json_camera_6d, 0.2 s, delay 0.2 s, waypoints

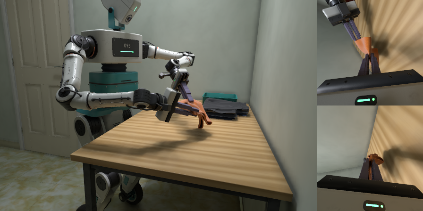R 156 28 912, 85 21 49, -36 90 24, 10. L 152 -22 1024, 30 77 -57, -26 64 72, 8. Base. Camera 1120, 2 -98 -22
{"right": {"position": [0.156, 0.028, 0.912], "rotation": [0.389, 0.381, -0.839, -0.365, 0.900, 0.240], "gripper": 0.010}, "left": {"position": [0.152, -0.022, 1.024], "rotation": [-0.917, 0.068, -0.393, -0.263, 0.639, 0.723], "gripper": 0.008}, "base": [0.000, 0.000, 0.000]}

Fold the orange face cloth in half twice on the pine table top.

{"right": {"position": [0.156, 0.028, 0.913], "rotation": [0.389, 0.374, -0.842, -0.365, 0.902, 0.232], "gripper": 0.005}, "left": {"position": [0.152, -0.020, 1.024], "rotation": [-0.917, 0.068, -0.393, -0.261, 0.642, 0.721], "gripper": 0.004}, "base": [0.000, 0.000, 0.000]}
